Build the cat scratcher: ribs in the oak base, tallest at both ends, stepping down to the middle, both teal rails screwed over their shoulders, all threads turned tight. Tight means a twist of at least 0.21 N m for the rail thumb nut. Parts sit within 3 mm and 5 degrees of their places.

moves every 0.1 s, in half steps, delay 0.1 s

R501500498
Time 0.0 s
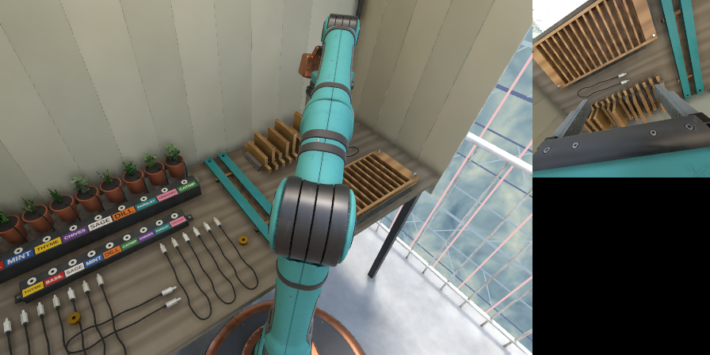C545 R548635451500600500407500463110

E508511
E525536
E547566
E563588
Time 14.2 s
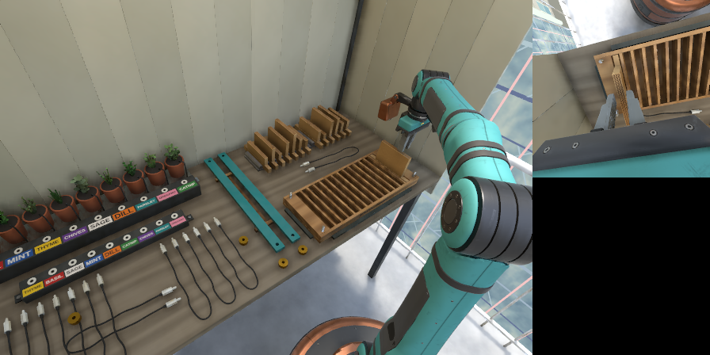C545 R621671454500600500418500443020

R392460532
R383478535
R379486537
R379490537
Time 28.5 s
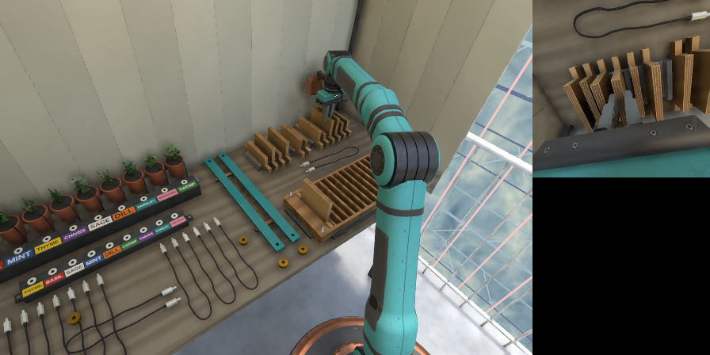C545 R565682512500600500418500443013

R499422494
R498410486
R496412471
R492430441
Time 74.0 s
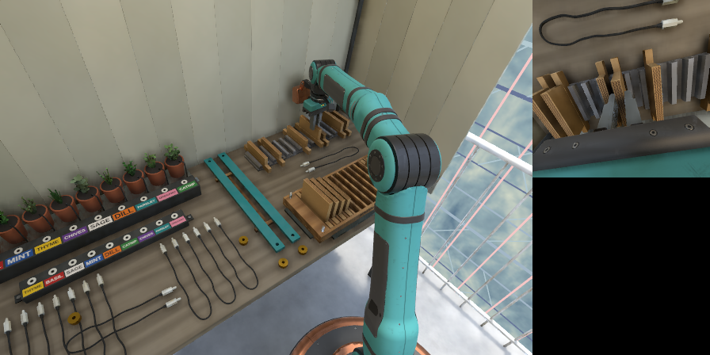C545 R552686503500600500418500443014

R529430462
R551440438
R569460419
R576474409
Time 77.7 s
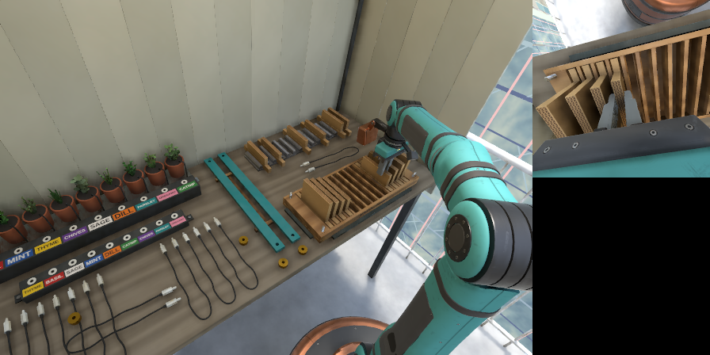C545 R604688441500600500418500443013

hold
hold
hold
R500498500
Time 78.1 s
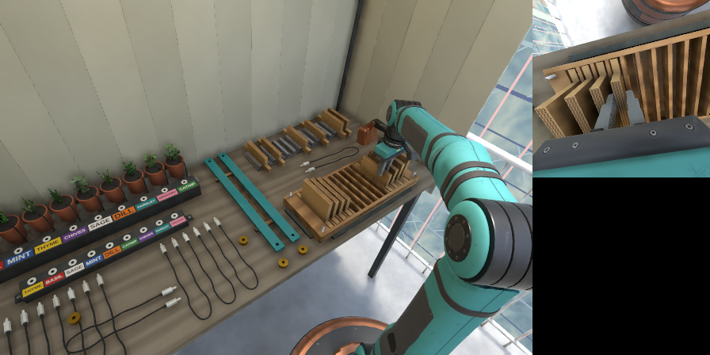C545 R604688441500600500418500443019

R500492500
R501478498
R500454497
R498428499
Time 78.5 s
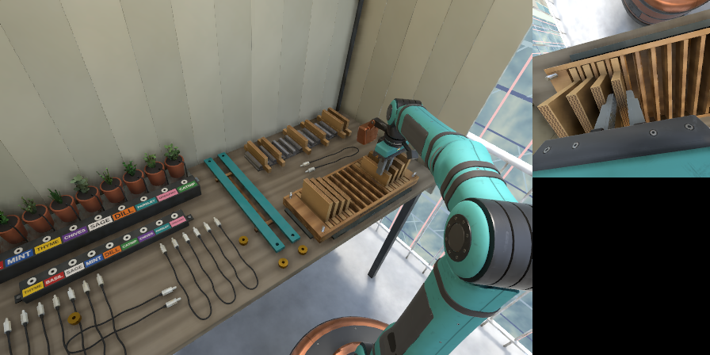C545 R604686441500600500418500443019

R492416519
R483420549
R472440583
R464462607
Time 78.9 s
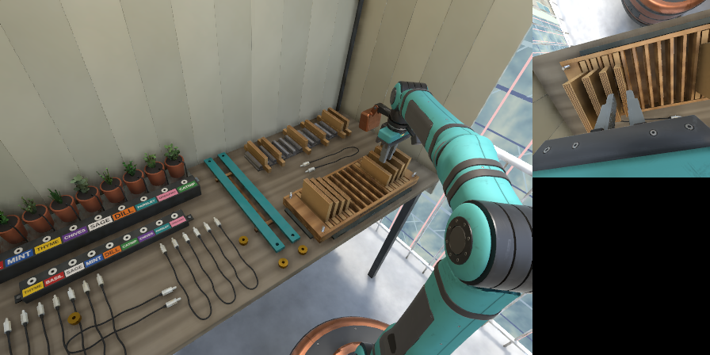C545 R603673445500600500418500443019

R461482619
R459496625
R458502627
R458504627502500501500
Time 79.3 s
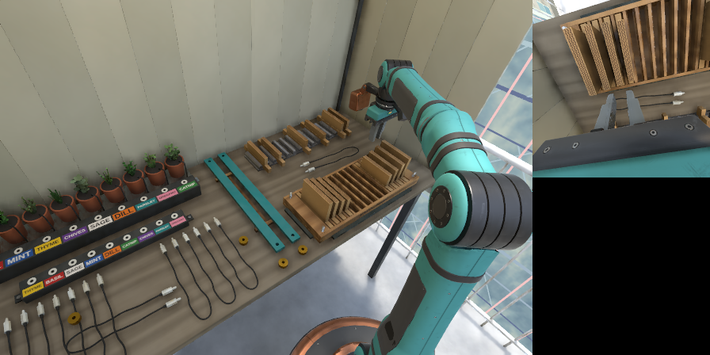C545 R597667465501600499418500443019

R458504627
R456504626
R456504626
R458508627
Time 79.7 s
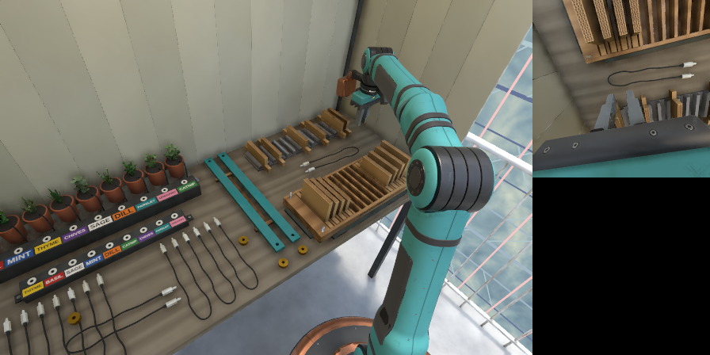C545 R589668488500600500418500443019

R457516624
R458530620
R466548598
R476570569
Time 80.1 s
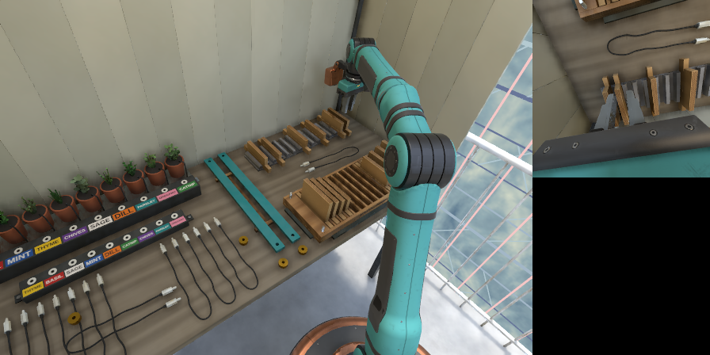C545 R582670509500600500418500443019

R486582537
R494584515
R498572503
R500550500
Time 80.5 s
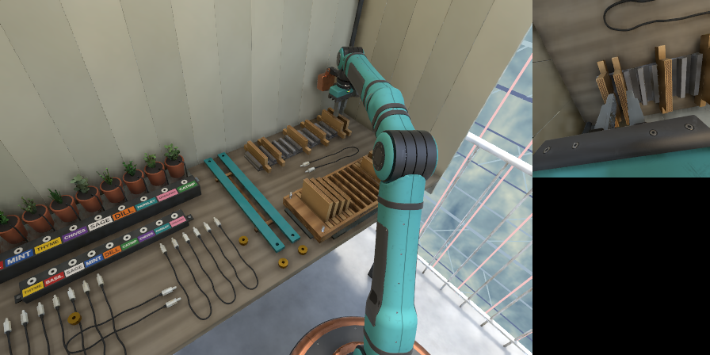C545 R578684521500600500418500443019

R500528497
hold
hold
R500500497
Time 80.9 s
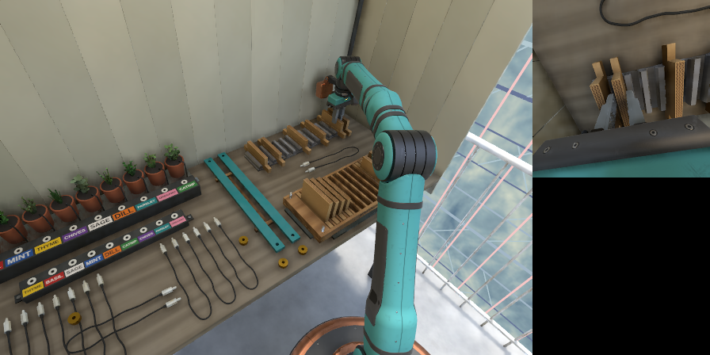C545 R578691521500600500418500443019

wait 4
R500498497
hold
hold
R498500499500500500492
hold
hold
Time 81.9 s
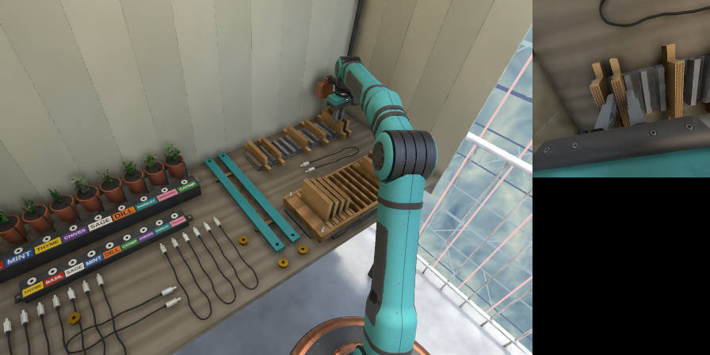C545 R578691521500600500418500443014

R500500497500500500497
R500492497500500500497
R500478497500500500497
R499458487500500500497
R496438471500500500497
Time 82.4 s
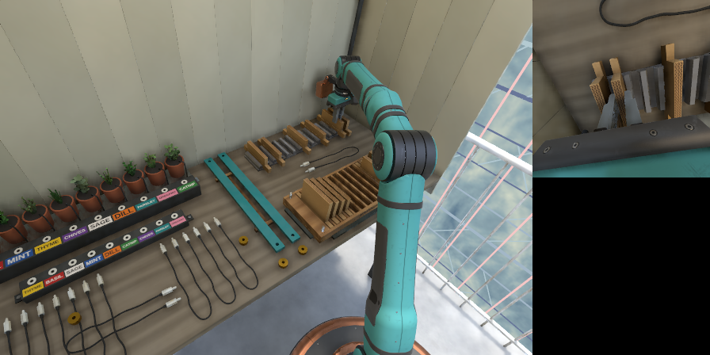C545 R578690521500600500418500443014

R495432441
R493442409
R491460384
R490476371
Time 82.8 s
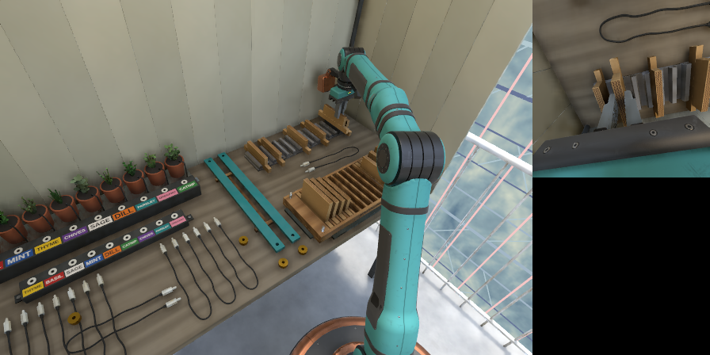C545 R577679512500600500418500443013

R489488365
R489494365
R489496365
R490496368
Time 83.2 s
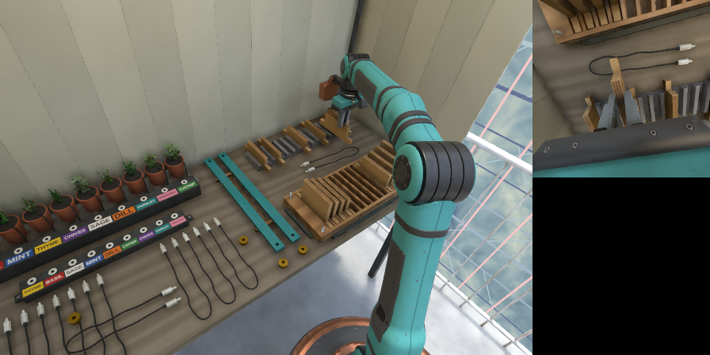C545 R575676489500600500418500443013

R490496368
R488496367
R489496365
R489496365
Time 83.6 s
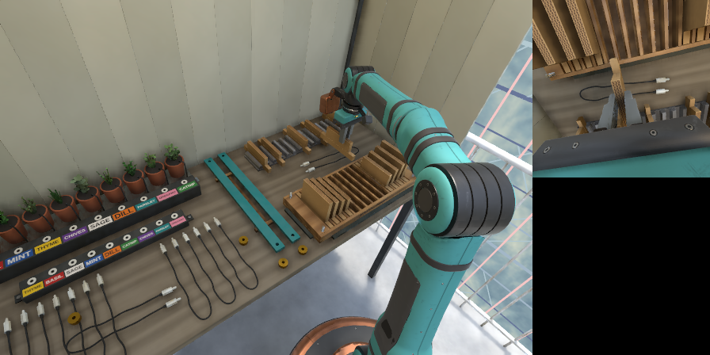C545 R573675465500600500418500443013

R491496367
R491498367
R491504369
R491512374
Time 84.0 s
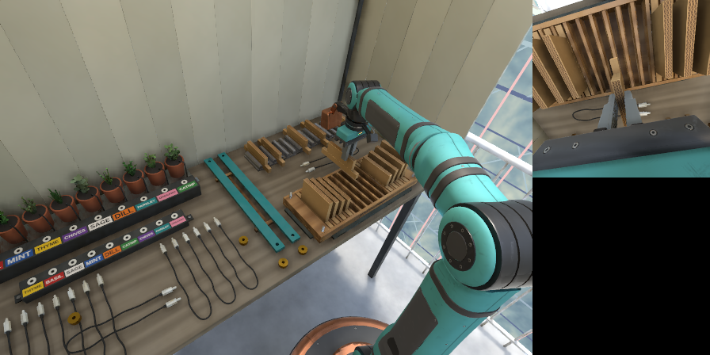C545 R572675441500600500418500443013

R492522389
R493534412
R495538441
R499536467
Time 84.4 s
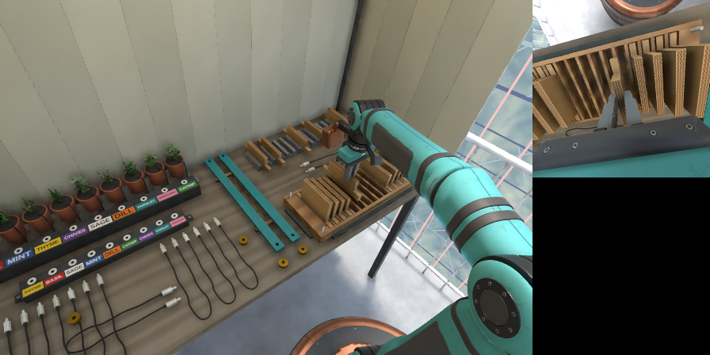C545 R570677423500600500418500443013

R500524486
hold
R500504500
hold
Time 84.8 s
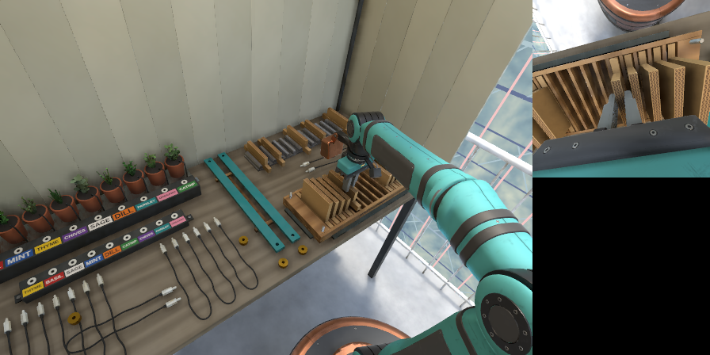C545 R570683417500600500418500443013

hold
hold
R501502498
R501506498
R501512498
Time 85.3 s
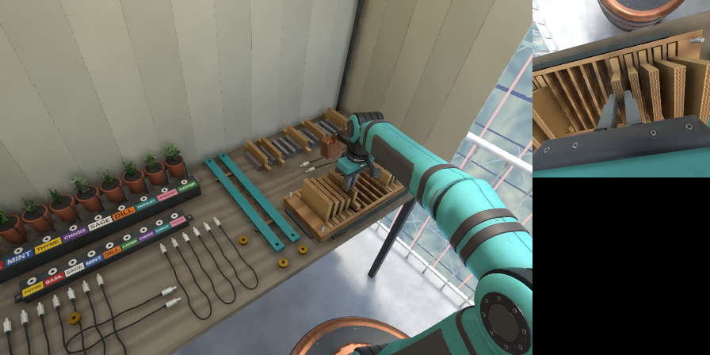C545 R570683417500600500418500443013

R501516498
R501522498
R501528498
R500530500
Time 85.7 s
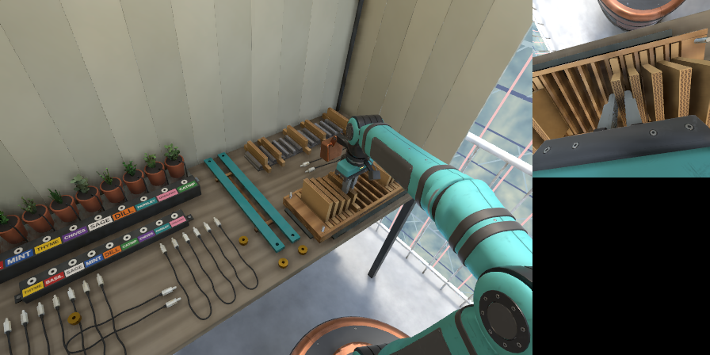C545 R570686417500600500418500443014

R500526500
hold
R501506498
hold
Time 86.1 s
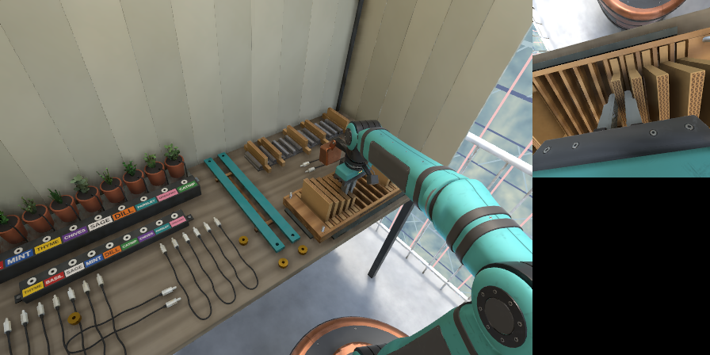C545 R570690417500600500418500443013

hold
R501500498
hold
hold
hold
R500502497500500500506
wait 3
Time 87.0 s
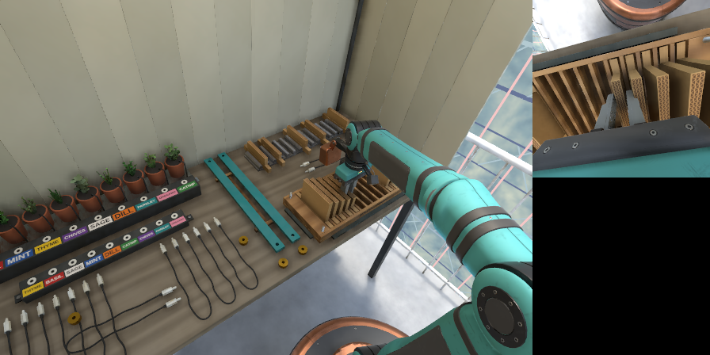C545 R570690417500600500418500443019

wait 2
R501496498
R501484498
R500464500
R500438503
R502424514
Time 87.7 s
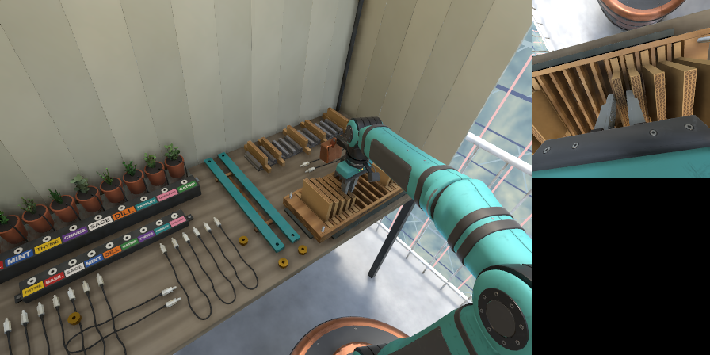C545 R570686417500600500418500443019

R507424542
R510436573
R515454601
R515472615
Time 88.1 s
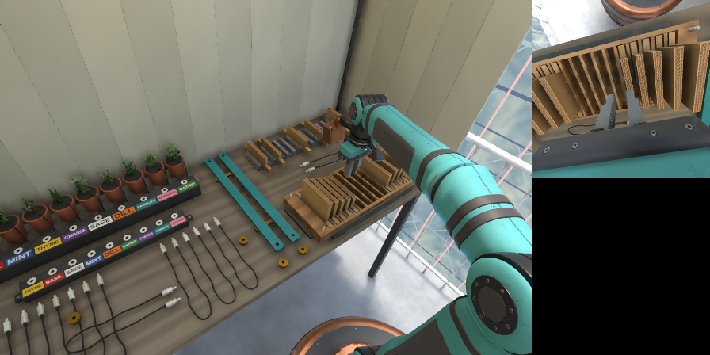C545 R571673426500600500418500443019

R517486622
R518492625
R518494625
R516496624503500500500
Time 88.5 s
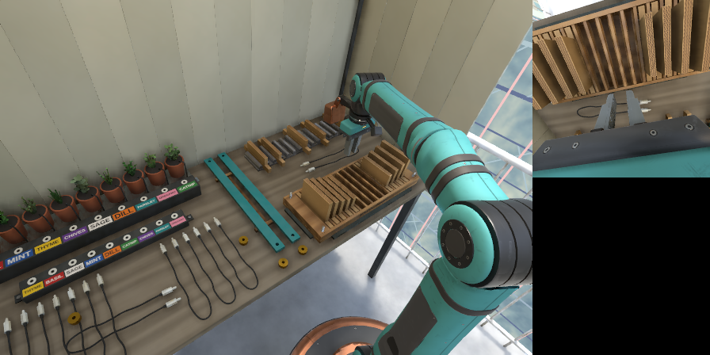C545 R574670445500600499418499443019

R517498622
R517496622
R516496624
R516496623
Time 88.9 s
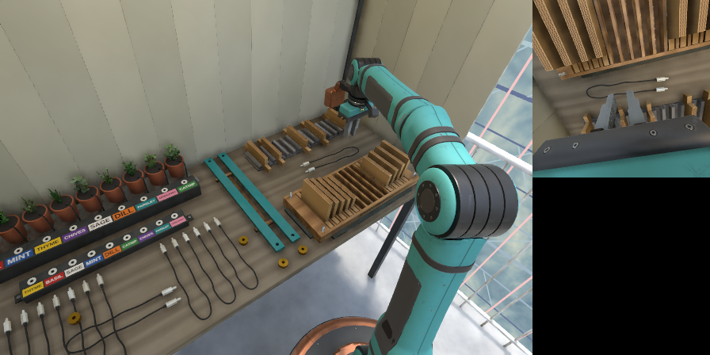C545 R577669471500600500418500443019

R516496623
R518496625
R517496622
R516500624
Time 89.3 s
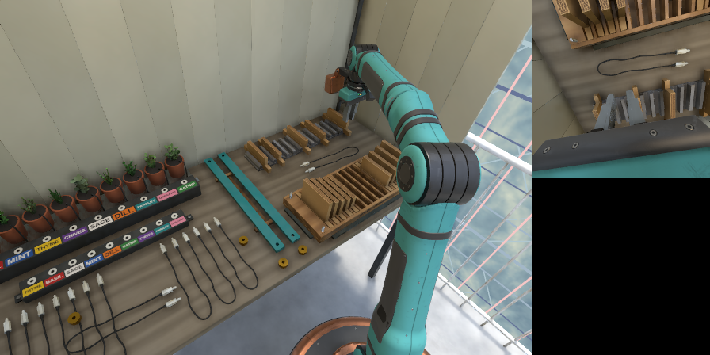C545 R580668494500600500418500443019

R515504622
R515516618
R515532605
R512552584
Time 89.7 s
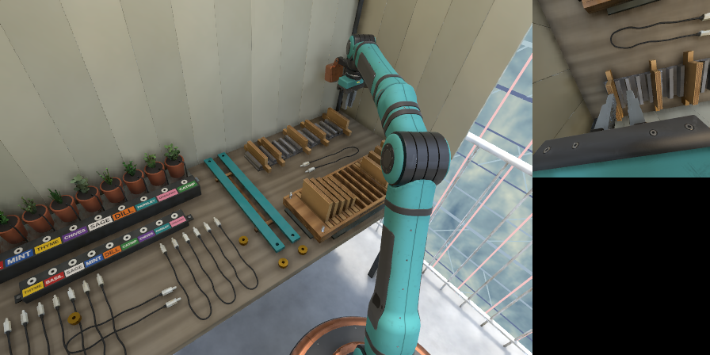C545 R583669516500600500418500443019

R508572552
R503584524
R501582506
R498568499
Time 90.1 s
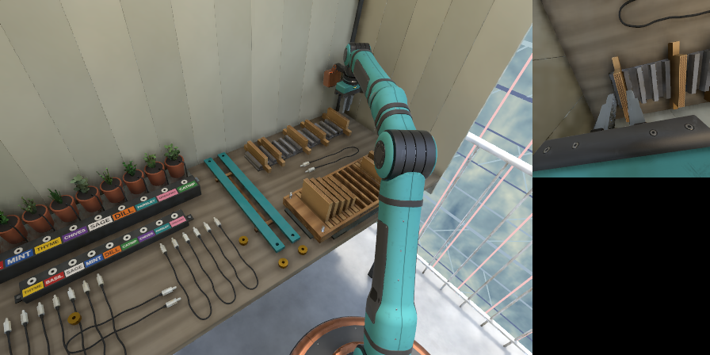C545 R584682526500600500418500443019

R500548497
R500528497
R500514497
hold
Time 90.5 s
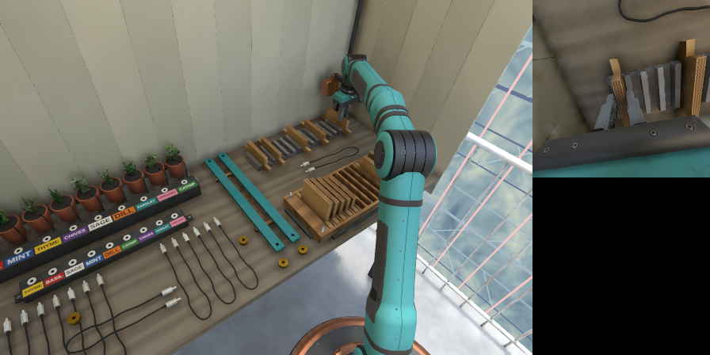C545 R585691526500600500418500443019

hold
R498498499500500500492
hold
R500500497500500500497
R500500497
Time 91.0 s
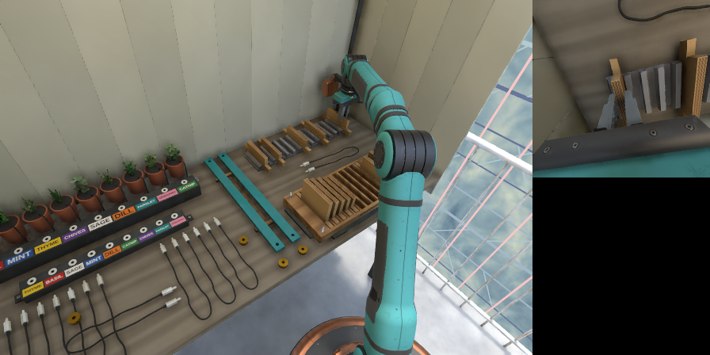C545 R584691526500600500418500443014

R500498497500500500497
R500488497500500500497
R500472497500500500497
R500442497
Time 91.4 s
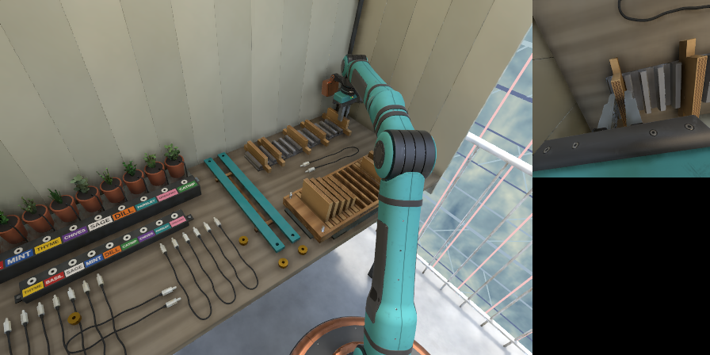C545 R584691526500600500418500443013

R500414497
R500398486
R505400469
R509418435
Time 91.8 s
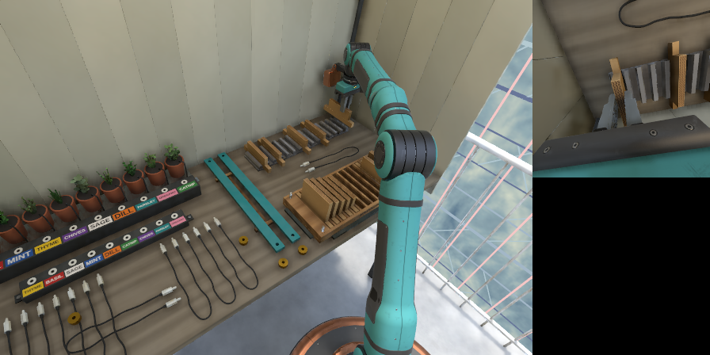C545 R584680525500600500418500443013

R516440404
R519460379
R521476368
R519486364
